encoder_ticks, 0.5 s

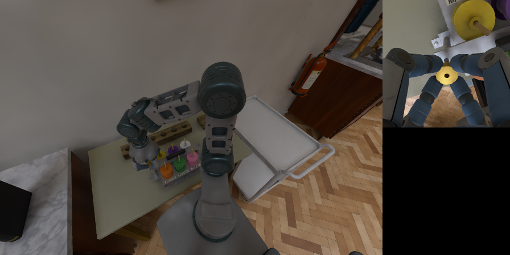R joints 33 -87 -2 129 1 53 -150, 368 133 158, 2 0 -100, -92 -39 -1, 21, tips 0 -19 157, 20 0 157, 0 21 156, -20 0 157. Torso joints 585. Base. Camera 8 125 754, 57 -32 -76, -49 -87 0
2425,1056,2024,3511,2063,2651,340,21,0,-19,157,20,0,157,0,21,156,-20,0,157,585,0,0,2048

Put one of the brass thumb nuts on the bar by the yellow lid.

2424,1057,2040,3525,2062,2621,341,6,0,-12,154,8,0,152,0,10,151,-9,0,152,585,0,0,2048
